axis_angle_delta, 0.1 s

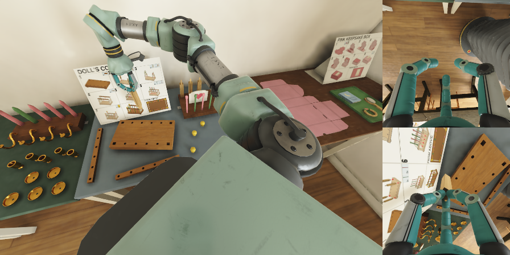R 620 -211 230, -1 0 -100, -73 68 0, 2, tips 0 -10 146, 8 4 146, -8 4 146. L 340 370 325, 0 0 -100, 0 -100 0, 38, tips 0 27 147, 23 -14 147, -23 -13 147. Base. Head -46 54. Camera 77 -51 607, 40 -42 -81, -72 -70 0

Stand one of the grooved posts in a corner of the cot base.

right position: 1.7 6.1 -1.7; rotation: 0.18 -0.19 -0.96 1.6; gripper: 0.0; thumb: 0.0 1.2 -0.7; index: -1.5 -0.9 -1.0; middle: 1.5 -0.9 -1.0
left position: 0.0 0.0 0.0; gripper: 3.8; thumb: 0.0 0.0 0.0; index: 0.0 0.0 0.0; middle: 0.0 0.0 0.0
base: 0.0 0.0 0.0
